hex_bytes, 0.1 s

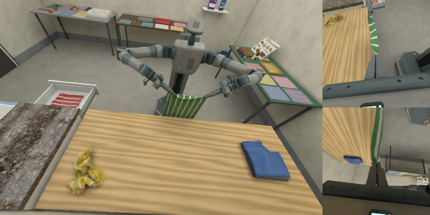R 144 643 695, 78 62 -6, 8 0 100, 3. L 437 644 672, -70 71 6, 9 0 100, 2. Base. Camera 1752, 8 77 63, 99 -11 0

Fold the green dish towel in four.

8987CD87D800800800F5476A7CA883800800800FFF800800800
